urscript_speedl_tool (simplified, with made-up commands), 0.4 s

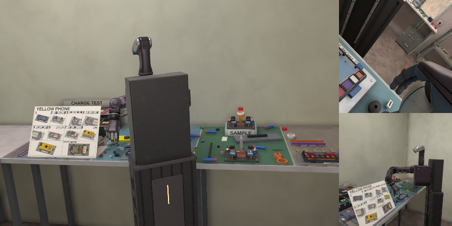R -308 594 1680, 0 100 0, -9 0 -100, 36, tips 12 15 104, 20 63 105, 5 64 105, -9 34 56, -18 33 49. Base. Camera 669, -1 26 97, 100 5 0

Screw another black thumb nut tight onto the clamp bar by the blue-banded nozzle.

speedl(in_tool([-0.007, 0.010, 0.084, 0.00, 0.00, 0.00]), a=5)
rq_move(140)
set_thumb([0.000, 0.000, 0.000])
set_index([0.000, 0.000, 0.000])
set_middle([0.000, 0.000, 0.000])
set_ring([0.000, 0.000, 0.000])
set_little([0.000, 0.000, 0.000])
set_base([0.000, 0.000, 0.000])
